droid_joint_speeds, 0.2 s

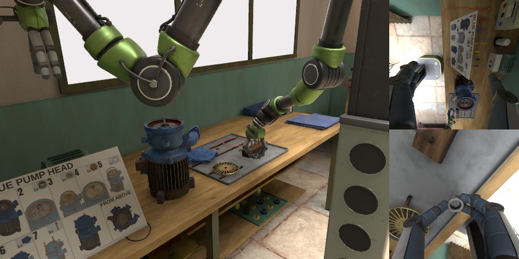R joints 25 4 59 46 -55 89, 456 -323 54, 0 0 -100, -75 -66 0, 20, tips 0 -18 144, 12 19 146, -12 19 146. L joints 42 26 117 30 -110 152, 474 509 538, 0 0 -100, 100 -7 0, 126, tips 0 75 145, 12 -74 147, -12 -74 147. Torso joints 824. Base. Camera -261 699 592, 71 -64 -31, -68 -73 -4

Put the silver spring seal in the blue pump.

[-0.01, -0.10, 0.28, -0.09, -0.12, 0.16, 0.96, 0.000, 0.000, 0.000, 0.000, 0.000, 0.000, 0.000, 0.000, 0.000, 0.00, 0.00, 0.00, 0.00, 0.00, 0.00, 0.00, 0.000, 0.000, 0.000, 0.000, 0.000, 0.000, 0.000, 0.000, 0.000, 0.000, 0.000, 0.000, 0.00]
